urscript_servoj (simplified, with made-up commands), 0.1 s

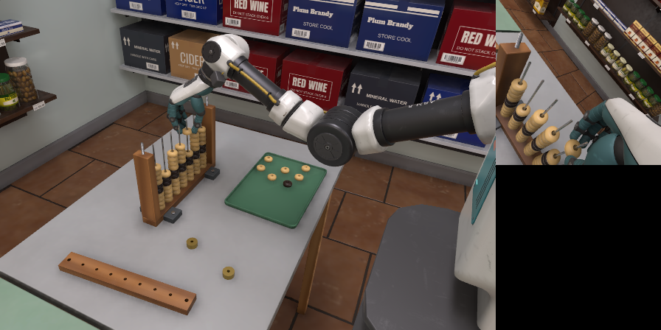R joints 54 7 64 22 -83 -26, 673 -241 178, 0 0 -100, 90 44 0, 18, tips 15 30 124, 21 63 126, 4 62 125, -12 57 122, -28 59 109. Torso joints 370. Base. Camera 165 441 650, 36 -74 -57, -88 -46 4
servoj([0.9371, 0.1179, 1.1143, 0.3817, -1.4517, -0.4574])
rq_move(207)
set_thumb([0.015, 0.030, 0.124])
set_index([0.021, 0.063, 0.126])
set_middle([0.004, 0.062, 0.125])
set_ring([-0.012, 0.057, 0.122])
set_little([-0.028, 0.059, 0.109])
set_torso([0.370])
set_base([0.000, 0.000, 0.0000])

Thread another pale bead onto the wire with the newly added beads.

servoj([0.9006, 0.1154, 1.0732, 0.3846, -1.3771, -0.4817])
rq_move(247)
set_thumb([0.015, 0.034, 0.123])
set_index([0.021, 0.059, 0.125])
set_middle([0.004, 0.059, 0.124])
set_ring([-0.012, 0.058, 0.122])
set_little([-0.027, 0.059, 0.109])
